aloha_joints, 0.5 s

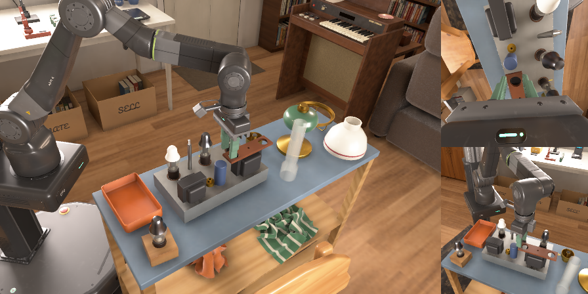R joints -3 46 51 0 82 -34, 692 -37 162, 1 0 -100, -59 81 0, 34. Torso joints 364. Camera 738 -740 747, -8 77 -64, 99 14 5
[-0.045, 0.808, 0.895, -0.002, 1.431, -0.585, 0.31, 0.364]

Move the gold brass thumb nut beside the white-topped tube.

[0.039, 0.756, 1.038, 0.051, 1.380, -0.564, 0.31, 0.364]
